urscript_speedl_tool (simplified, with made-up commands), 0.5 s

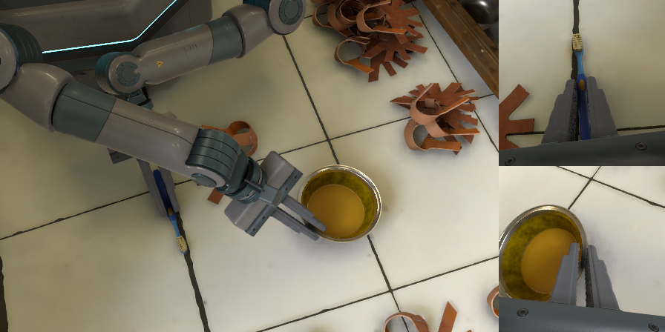R 126 864 313, 67 73 -16, -61 41 -68, 10. L -139 900 368, 27 72 -64, -92 0 -39, 14. Camera 917, 1 89 45, 100 -1 0

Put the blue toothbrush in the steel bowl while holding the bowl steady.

right: speedl(in_tool([0.000, 0.000, 0.000, 0.00, 0.00, 0.00]), a=5)
right: rq_move(255)
left: speedl(in_tool([0.029, -0.051, -0.068, -0.02, -0.04, 0.03]), a=5)
left: rq_move(255)
